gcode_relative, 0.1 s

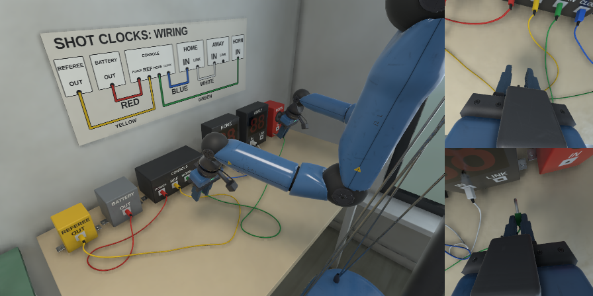R 588 -254 79, 37 -1 -93, -3 -100 0, 13. L 507 339 111, 37 0 -93, 0 -100 0, 31. Base. Camera -7 730 640, 63 -61 -49, -70 -71 -3

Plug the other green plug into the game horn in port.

T1 G91 G1 X1.5 Y-3.1 Z-0.7 A-0.1 B-0.1 C0.4 S6.3
